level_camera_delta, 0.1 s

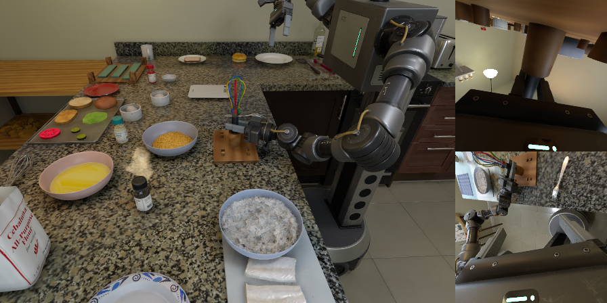R 206 231 1124, -10 82 -56, -29 52 81, 110. L 15 466 833, -92 0 39, -39 0 -92, 23. Camera 559, 1 58 82, 100 -1 0

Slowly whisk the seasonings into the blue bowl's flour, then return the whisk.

R500500500 L500500500499500499526
